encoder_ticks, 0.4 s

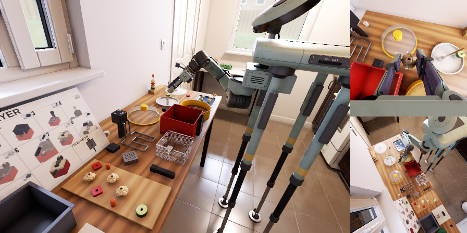R joints 73 89 -51 145 87 -92 -123, 612 8 200, 64 14 -76, 22 -98 0, 36. Torso joints 619. Base. Camera 248 925 546, 29 -83 -48, -93 -37 7
2884,3058,1466,3692,3033,1003,645,36,619,0,0,2048

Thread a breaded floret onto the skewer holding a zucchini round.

3030,2981,1470,3625,3019,991,483,34,618,0,0,2048
